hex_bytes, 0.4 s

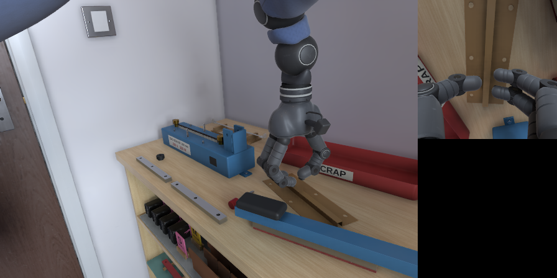R 158 310 532, 0 100 -1, -95 0 -31, 16, tips 0 -20 158, 15 19 160, -15 18 160. Camera 339, -3 35 94, 100 10 0

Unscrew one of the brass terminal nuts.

67589E4128067ED8BDDA88007D9801800825800800825801
